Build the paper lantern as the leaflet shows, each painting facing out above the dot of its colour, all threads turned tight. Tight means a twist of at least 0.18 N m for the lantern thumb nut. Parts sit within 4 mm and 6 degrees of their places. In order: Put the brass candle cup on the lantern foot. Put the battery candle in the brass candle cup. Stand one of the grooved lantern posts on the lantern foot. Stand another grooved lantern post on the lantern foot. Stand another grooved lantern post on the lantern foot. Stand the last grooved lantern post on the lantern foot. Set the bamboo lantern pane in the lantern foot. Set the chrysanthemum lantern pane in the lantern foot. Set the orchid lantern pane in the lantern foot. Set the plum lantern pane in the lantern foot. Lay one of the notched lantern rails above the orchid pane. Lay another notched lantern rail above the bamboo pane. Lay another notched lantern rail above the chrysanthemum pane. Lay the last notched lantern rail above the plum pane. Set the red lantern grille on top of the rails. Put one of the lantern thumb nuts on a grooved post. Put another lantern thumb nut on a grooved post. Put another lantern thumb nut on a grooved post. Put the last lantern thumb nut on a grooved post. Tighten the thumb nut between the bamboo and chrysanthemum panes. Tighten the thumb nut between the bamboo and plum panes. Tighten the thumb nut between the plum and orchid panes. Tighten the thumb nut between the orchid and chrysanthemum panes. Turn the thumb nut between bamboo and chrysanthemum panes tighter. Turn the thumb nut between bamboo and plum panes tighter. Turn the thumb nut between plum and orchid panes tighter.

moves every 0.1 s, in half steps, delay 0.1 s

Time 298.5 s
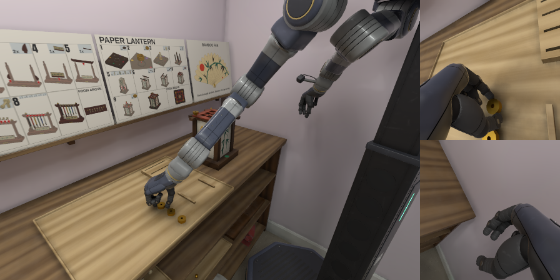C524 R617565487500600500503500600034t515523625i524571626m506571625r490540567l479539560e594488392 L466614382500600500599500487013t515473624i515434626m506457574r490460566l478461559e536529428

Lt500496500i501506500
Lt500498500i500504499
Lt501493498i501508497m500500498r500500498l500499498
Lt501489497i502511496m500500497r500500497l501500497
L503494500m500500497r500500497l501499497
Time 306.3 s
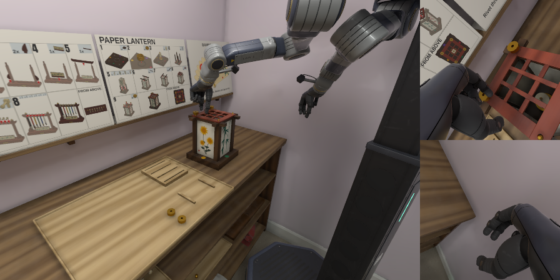C524 R617565487500600500503500600034t515523625i524571626m506571625r490540567l479539560e594488392 L497557461499600498546499411022t515479624i515427626m506456574r490460566l479461559e579493455

L477516401500470500500e463520501
L477522401500470500500e456524499
L477528404501470501500e453530497
L477536407500470500500e451534494
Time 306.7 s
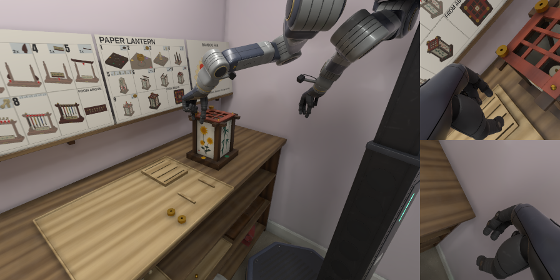C524 R617565487500600500503500600034t515523625i524571626m506571625r490540567l479539560e594488392 L492561439500600499566499424022t515479624i515427626m506456574r490460566l479461559e571497455

L480544410500470500500e450536489
L480548413500472500500e450538484
L481550414500472500500e450540478
L481552414500472500500e450540475
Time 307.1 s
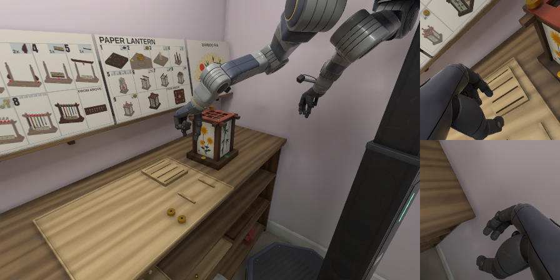C524 R617565487500600500503500600034t515523625i524571626m506571625r490540567l479539560e594488392 L486570419500600499581499441022t515479624i515427626m506456574r490460566l479461559e559505453

L481552414500472503500e449540471
L481552414500472503500e449538468
L481552414500474500500e451538464
L481550414500474500500e452536460
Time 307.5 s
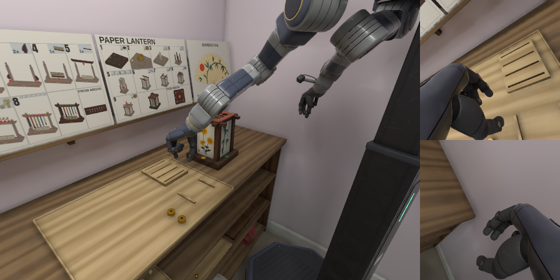C524 R617565487500600500503500600034t515523625i524571626m506571625r490540567l479539560e594488392 L482582401500600500591500460022t515479624i515427626m506456574r490460566l479461559e548514447

L480550416501472501500e455534457
L482554421500474503500e461532457
L485558430499476501500
L490556447499482501500
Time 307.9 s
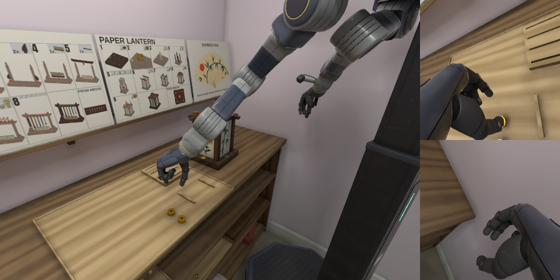C524 R617565487500600500503500600034t515523625i524571626m506571625r490540567l479539560e594488392 L477594382500600500598500479022t515479624i515427626m506456574r490460566l479461559e537522437

L495548474
L500534494
L503514500500500500500
hold
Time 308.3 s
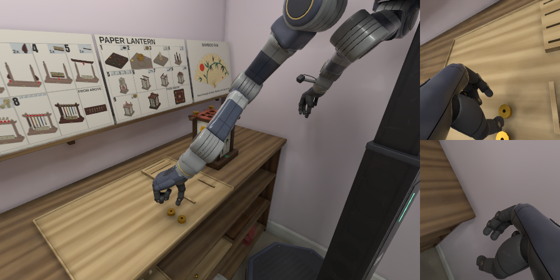C524 R617565487500600500503500600034t515523625i524571626m506571625r490540567l479539560e594488392 L475605375500600500599500486022t515479624i515427626m506456574r490460566l479461559e535527430

hold
hold
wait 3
L503496500
hold
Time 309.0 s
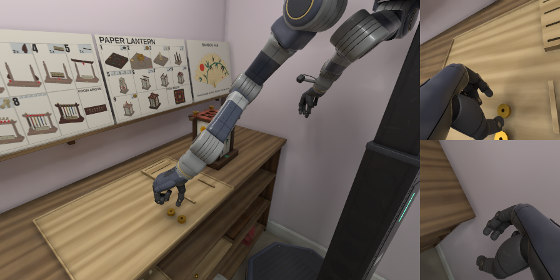C524 R617565487500600500503500600034t515523625i524571626m506571625r490540567l479539560e594488392 L475605375500600500599500486022t515479624i515427626m506456574r490460566l479461559e535527430

L503498500
hold
L503502500
L504512499
L504524499
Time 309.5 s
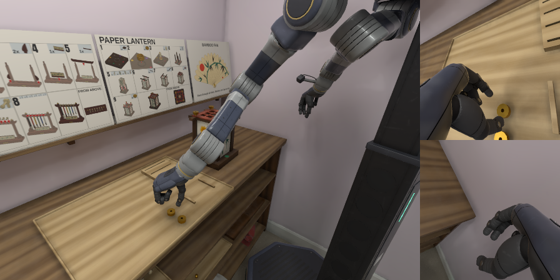C524 R617565487500600500503500600034t515523625i524571626m506571625r490540567l479539560e594488392 L475606375500600500599500486022t515479624i515427626m506456574r490460566l479461559e535527430

L504530499499498501500e499506493
L503530500
L503524500500500500500
L503516500
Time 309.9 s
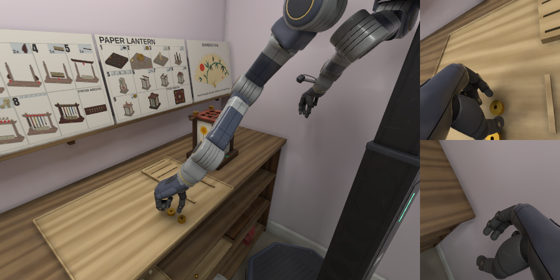C524 R617565487500600500503500600034t515523625i524571626m506571625r490540567l479539560e594488392 L476613375500600500599500487022t515479624i515427626m506456574r490460566l479461559e535529429

L501508499
hold
hold
Lt500496500i500505500
Lt500495500i500506500
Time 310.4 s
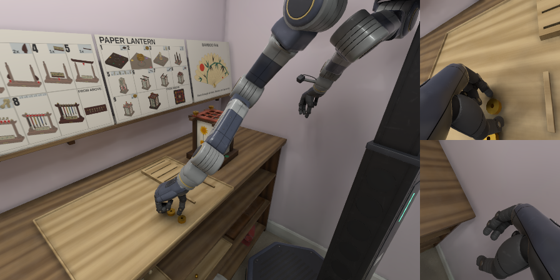C524 R617565487500600500503500600034t515523625i524571626m506571625r490540567l479539560e594488392 L476614375500600500599500487022t515479624i515427626m506456574r490460566l479461559e536530428

Li500507500
Lt500496500i500507499
Lt499496500i500507499
Lt499496500i500506500
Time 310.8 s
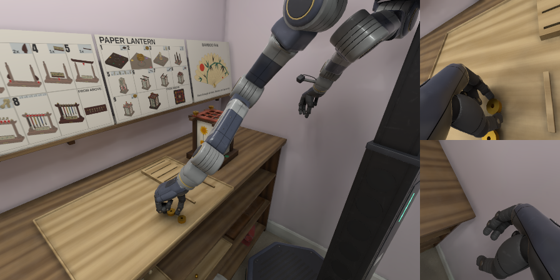C524 R617565487500600500503500600034t515523625i524571626m506571625r490540567l479539560e594488392 L476614375500600500599500487013t516473624i515435625m506456574r490460566l479461559e536530428

Lt499500500i500501500
Lt501496499i501505499m500500499r500500499
Lt501491498i501509497m500500497r500500497l500500498
Lt501488497i501511497
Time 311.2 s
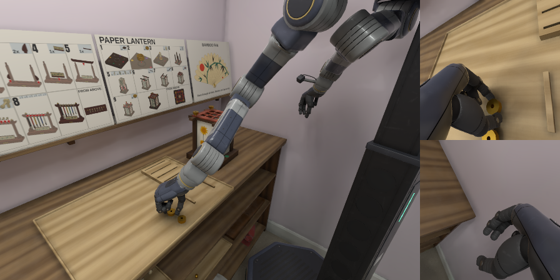C524 R617565487500600500503500600034t515523625i524571626m506571625r490540567l479539560e594488392 L476614375500600500599500487011t515472624i515436626m506456574r490460566l479461559e536530428

L503494500t501489497m500500497r500500497l501500497
L504472502t501488497i502512497m500500497r500500497
L505448506500502500500m500500497r500500497l501499497
L514430528500506500500i502512496m500500497r500500497e507468540
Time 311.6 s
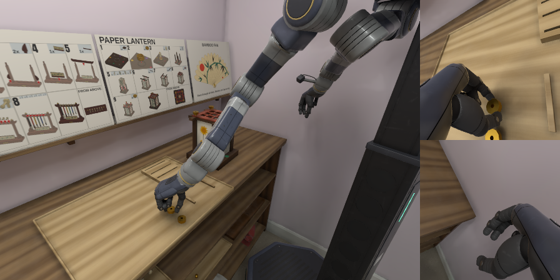C524 R617565487500600500503500600034t515523625i524571626m506571625r490540567l479539560e594488392 L476610376500600500599500487010t515471624i515437626m506456570r490460562l479461556e536529429

L526424552500512500500m500500497r500500497l500500498e519458553
L535428568500516500500m500500497l500500498e533456557
L539436573500518500500m500500497r499499498l500500498e541456554
L539438575501518499500e547452552
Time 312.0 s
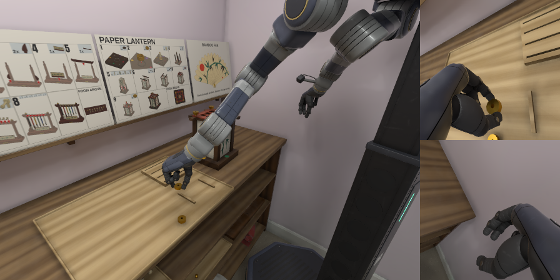C524 R617565487500600500503500600034t515523625i524571626m506571625r490540567l479539560e594488392 L481595387499600499597500478010t515471624i515437625m507456566r491460558l479460553e540521439

L538440577501518499500m500499498r500499498l500499499e550448549
L538440577500520500500e555444545
L540440577500520500500e558440539
L540442577501518499500m500500499r499498499l500499499e562436535
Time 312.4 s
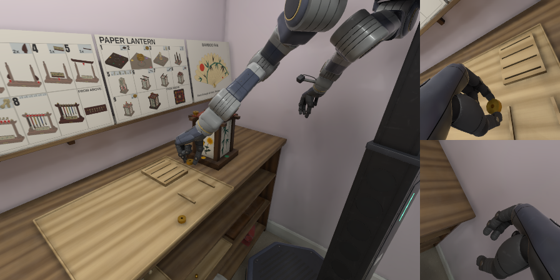C524 R617565487500600500503500600034t515523625i524571626m506571625r490540567l479539560e594488392 L489582404499600499593500464010t515471624i515437625m507455563r490459557l479459552e552510450

L539444578501518499500e564434528
L540446580500520500500e567428523
L542450581500520500500
L542452581501520499500
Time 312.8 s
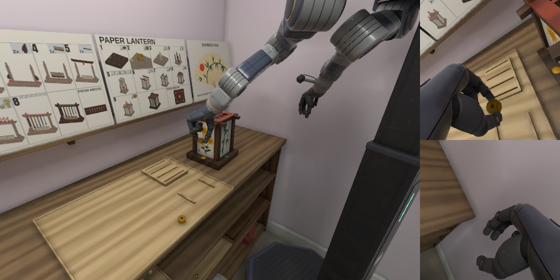C524 R617565487500600500503500600034t515523625i524571626m506571625r490540567l479539560e594488392 L498570421499600499587500451010t515471624i515437625m507455563r490457556l478458551e567495457

L540452582501520499500
L540452582500520500500e567418493
Re499500501 L542452581500520500500e559414487
L540458580500520500500e553420481
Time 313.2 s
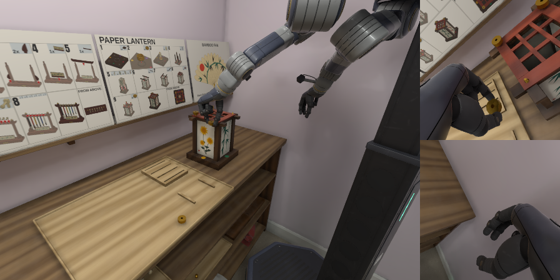C524 R617565487500600500503500600034t515523625i524571626m506571625r490540567l479539560e594488392 L507560440500600499579500438010t515471624i515437625m507455563r490457556l478458551e583478457

L536470572500518500500e543438479
L525498548501512499500
L512520522501506499500
L504520507
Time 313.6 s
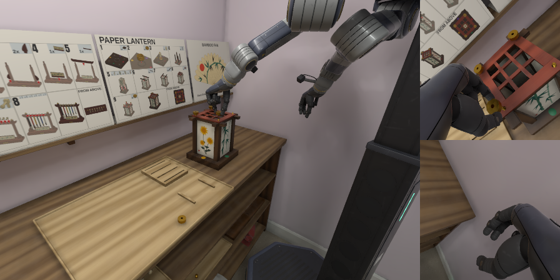C524 R618565487500600500503500600034t515523625i524571626m506571625r490540567l479539560e594488392 L514556453500600499571500430010t515471624i515437625m507455563r490457556l478458551e592466453

hold
hold
hold
hold
L500502497499500501500
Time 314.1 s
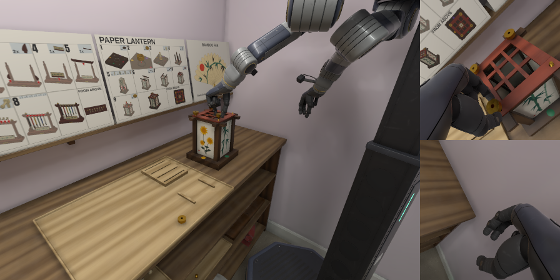C524 R617565487500600500503500600034t515523625i524571626m506571625r490540567l479539560e594488392 L514558454500600500571500430010t515471624i515437625m507455563r490457556l478458551e592468453

L499506496497500500500
L500508497
L500506497
L501506499
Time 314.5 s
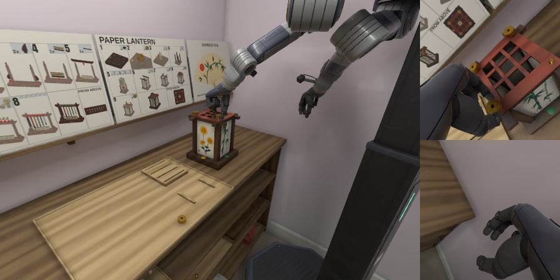C524 R617565487500600500503500600034t515523625i524571626m506571625r490540567l479539560e594488392 L513559453500600498571499430010t515471624i515437625m507455563r490457556l478458551e592469453

L501506499
L501506499
L501506499
hold
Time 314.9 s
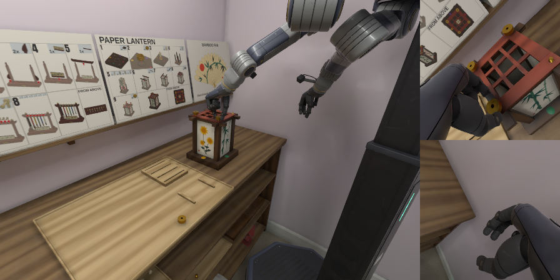C524 R617565487500600500503500600034t515523625i524571626m506571625r490540567l479539560e594488392 L513561453500600498571499430010t515471624i515437625m507455563r490457556l478458551e592471453

hold
hold
Le501506499
Le520524492
Le529546484
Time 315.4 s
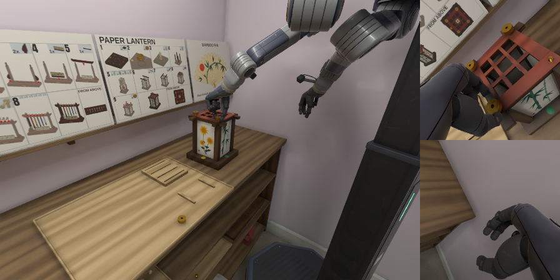C524 R617565487500600500503500600034t515523625i524571626m506571625r490540567l479539560e594488392 L513561453500600498571499430010t515471624i515437625m507455563r490457556l478458551e594474452

Le533552480
Lt501491498i501508498e529552479
Lt500497499i500503499e515532486
Lt500501500i500499500
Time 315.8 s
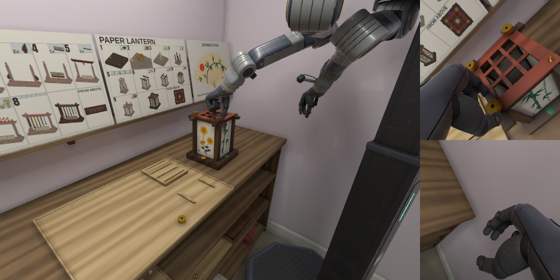C524 R617565487500600500503500600034t515523625i524571626m506571625r490540567l479539560e594488392 L513561453500600498571499430010t515472624i515437625m507455563r490457556l478458551e599482449

Lt500502500i500498500
Lt500503500i500497500
Lt500504500i500496500
Lt500506500i500494500m500501505r500502504l500502504
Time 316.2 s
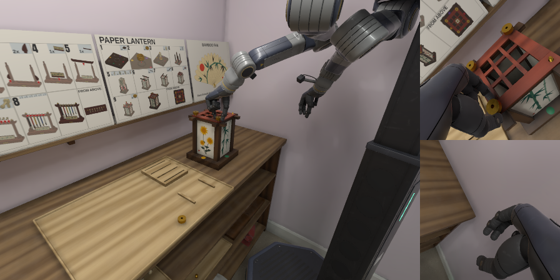C524 R617565487500600500503500600034t515523625i524571626m506571625r490540567l479539560e594488392 L513561453500600498571499430014t515474624i515435625m507455563r490457556l478458551e599483448

Lt500504500i500495500m500501506r500501504l500501503
Lt500502500m500500506r500502507l501502506
Li500498500m500500506l501501504
Li500499500m500500505r500500503l500500503
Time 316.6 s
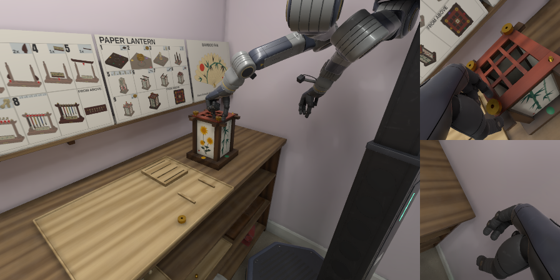C524 R617565487500600500503500600034t515523625i524571626m506571625r490540567l479539560e594488392 L513561453500600498571499430022t515479624i515429625m507456568r490459561l478460555e599483448

Lr500500502l500500502e506512495
L501494499r500500502
L502478496m499500501e506496497
L500462497r500500501l501500501
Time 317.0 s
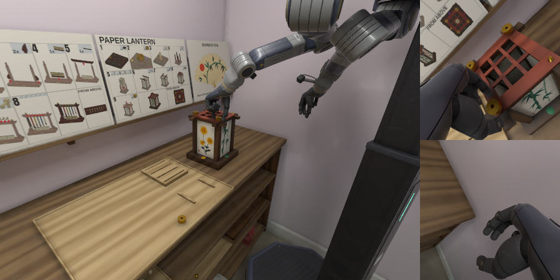C524 R617565487500600500503500600034t515523625i524571626m506571625r490540567l479539560e594488392 L513561453500600498571499430022t515479624i515428625m507456573r490460565l478461559e600485448

L501446499
L501438499
L503446497
L501462499e500464503
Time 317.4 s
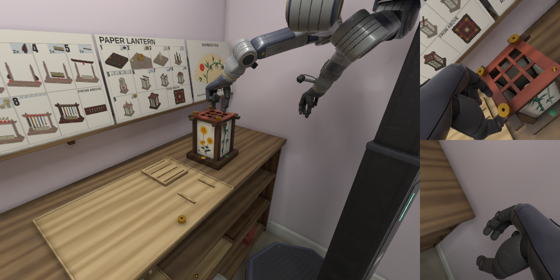C524 R617565487500600500503500600034t515523625i524571626m506571625r490540567l479539560e594488392 L513550453500600498571499430022t515479624i515428625m506456574r490460566l479461559e601478448

L501480499
hold
hold
hold
hold
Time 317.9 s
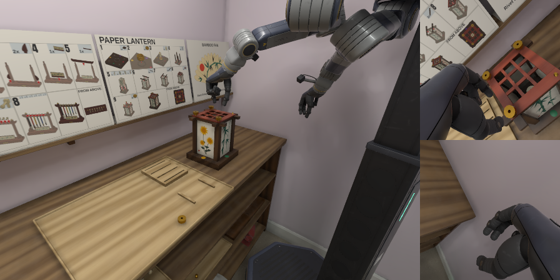C524 R617565487500600500503500600034t515523625i524571626m506571625r490540567l479539560e594488392 L514545453500600498571499430022t515479624i515428625m506456574r490460566l479461559e602473448

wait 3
Le493484504
Le485462508
Le478448509
Le477448507
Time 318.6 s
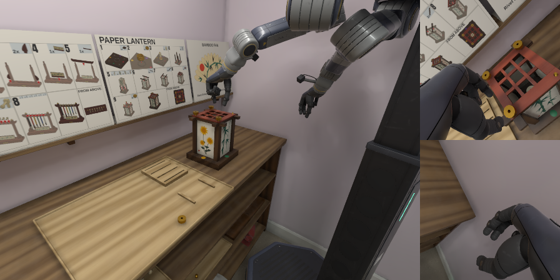C524 R617565487500600500503500600034t515523625i524571626m506571625r490540567l479539560e594488392 L514545453500600498571499430022t515479624i515428625m506456574r490460566l479461559e600469449

Le480460505
hold
hold
L497494481500502500500
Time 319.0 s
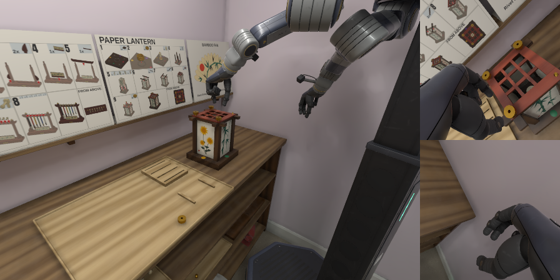C524 R617565487500600500503500600034t515523625i524571626m506571625r490540567l479539560e594488392 L513545453500600498571499430022t515479624i515428625m506456574r490460566l479461559e596461450

L489494461500504500500
L480514437500508500500
Re500500500 L474536418500512500500e419586539
L471548410500512500500e395600534
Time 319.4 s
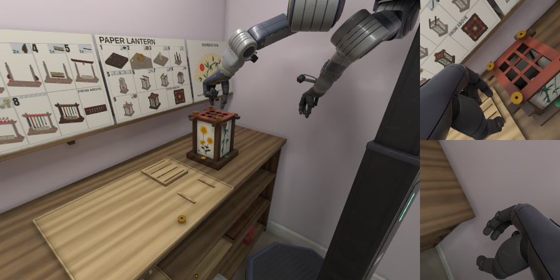C524 R618565487500600500503500600034t515523625i524571626m506571625r490540567l479539560e594488392 L510547443500600498568498426022t515479624i515428625m506456574r490460566l479461559e591467453

L471550410501512499500e382602522
L471548410501512499500e378606503
L473548411501512501500e383602485
L474550413501512501500e390596468
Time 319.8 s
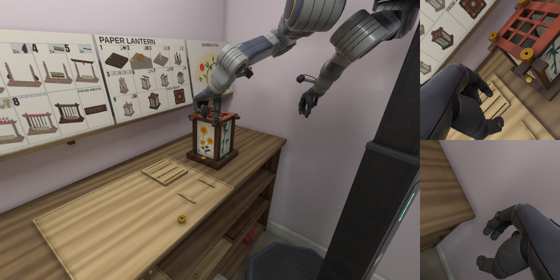C524 R617565487500600500503500600034t515523625i524571626m506571625r490540567l479539560e594488392 L503558424500600498561499420022t515479624i515428625m506456574r490460566l479461559e567489458

L474550413501510499500e400592453
L474554415501510499500e412586442
L475556417500512500500e425578433
L475558417500512500500e437572428
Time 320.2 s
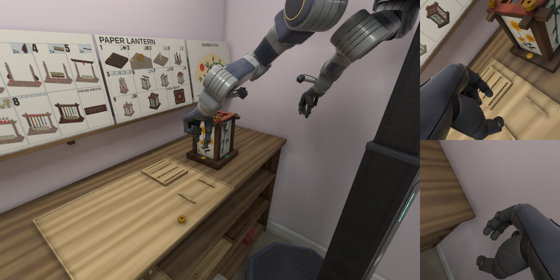C524 R617565487500600500503500600034t515523625i524571626m506571625r490540567l479539560e594488392 L497570405500600499554499416022t515479624i515428625m506456574r490460566l479461559e544510448

L477558418500510500500e447564424
L475560420500510503500e455558422
L475560420500510503500e461550419
L475558420501510501500e466544415
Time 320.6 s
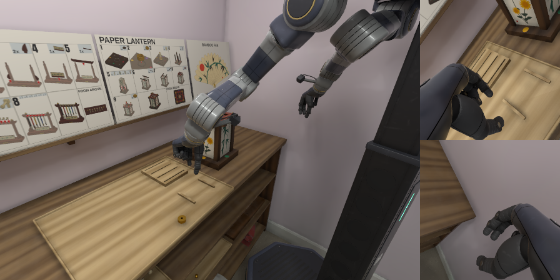C524 R617565487500600500503500600034t515523625i524571626m506571625r490540567l479539560e594488392 L491583387500600500546500411022t515479624i515428625m506456574r490460566l479461559e532525432

L477560421500510500500e470536417
L481564428499508501500e475528422
L483564440500508503500e479518433
L489554464
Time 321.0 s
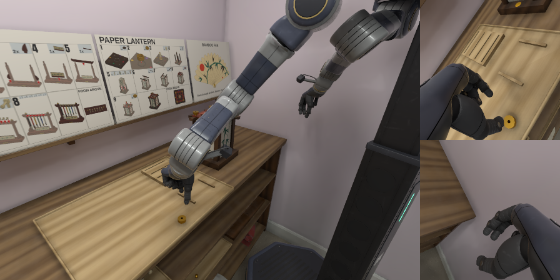C524 R617565486500600500503500600034t515523625i524571626m506571625r490540567l479539560e594488392 L486597371500600501539500408022t515479624i515428625m506456574r490460566l479461559e525533413

L496544487
L500524500
L503506500
hold
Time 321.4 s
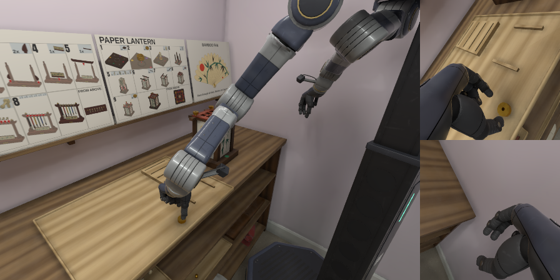C524 R617565487500600500503500600034t515523625i524571626m506571625r490540567l479539560e594488392 L485606368500600501538501408022t515479624i515428625m506456574r490460566l479461559e523535406

hold
L503510500
L503524500499500499500
L504530499
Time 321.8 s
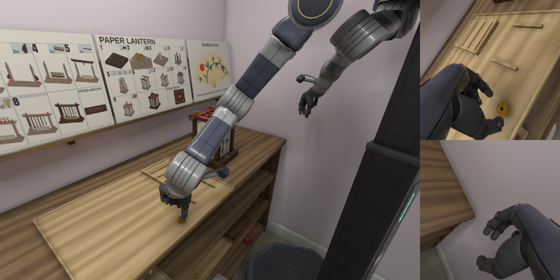C524 R617565487500600500503500600034t515523625i524571626m506571625r490540567l479539560e594488392 L485607368500600500538500408022t515479624i515428625m506456574r490460566l479461559e524535406

L503528500
L503522500
L503516500
L501508499
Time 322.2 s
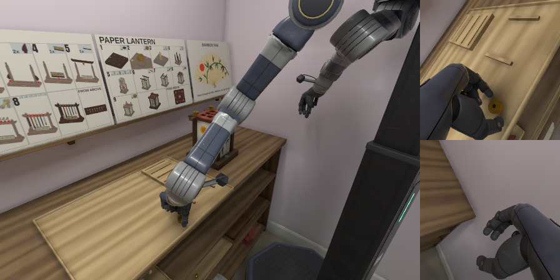C524 R617565487500600500503500600034t515523625i524571626m506571625r490540567l479539560e594488392 L485613368500600500538500408022t515479624i515428625m506456574r490460566l479461559e524536404

Le493496501
hold
hold
hold
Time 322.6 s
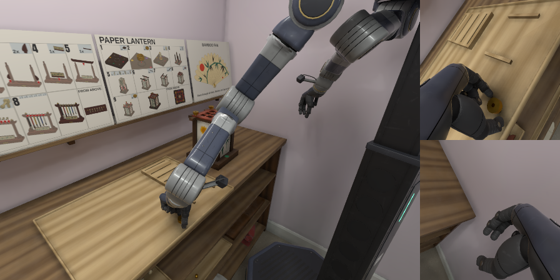C524 R617565487500600500503500600034t515523625i524571626m506571625r490540567l479539560e594488392 L485614368500600500538500408022t515479624i515428625m506456574r490460566l479461559e524536404

hold
Lt500495500i500505500
hold
Lt500495500i500505500
Lt500495500i500505500
L503498500t500496500i500505500
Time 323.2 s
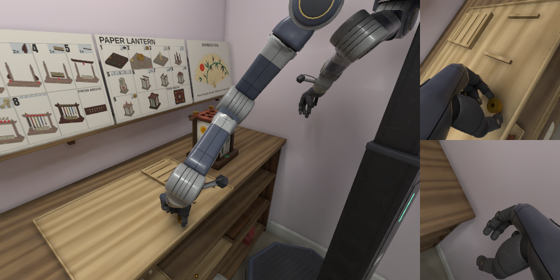C524 R617565487500600500503500600034t515523625i524571626m506571625r490540567l479539560e594488392 L485614368500600500538500408014t515474624i516432626m506456574r490460566l479461559e524536404

Lt500496500i500505500
Lt500499499i500502499
Lt500495498i500506498m500500499r500500499l500500499
Lt501490497i501510497m500500497r500500497l500500497
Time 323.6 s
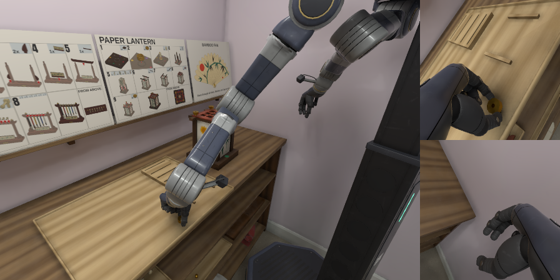C524 R617565487500600500503500600034t515523625i524571626m506571625r490540567l479539560e594488392 L485614368500600500538500408011t515472624i515436625m506456574r490460566l479461559e524536404

Lt501488497i501511497
L503484500m500500497r500500497l501499497
L504460502m500500497r500500497l501499498
L514440515499502501500m500500497l501499498
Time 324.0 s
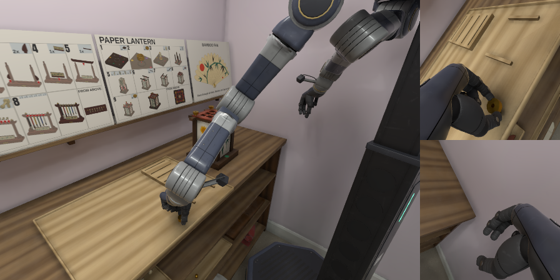C524 R617565487500600500503500600034t515523625i524571626m506571625r490540567l479539560e594488392 L485612368500600500538500408010t515471624i515437625m506456570r490460562l479460556e524536404

L531434540500504500500m500500497r500500497l500500498e526492555
L548436559500504500500e535490568
L555444569501506501500m500500497r500499497l500500498e542486573
L558450572501506499500e544480571
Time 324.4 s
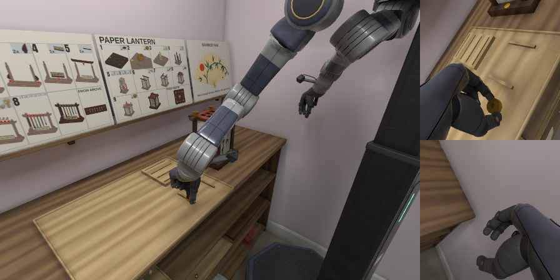C524 R617565487500600500503500600034t515523625i524571626m506571625r490540567l479539560e594488392 L492598377499600499536499407010t515471624i515437625m506456567r490460559l479460554e529534415

L558454572501506499500m500500497r500499498l500499498e542470573
L558454572501506499500e542462573
L559454573501508499500m500499498r500499499l500499499e545456570
L561454572501508499500e549450569
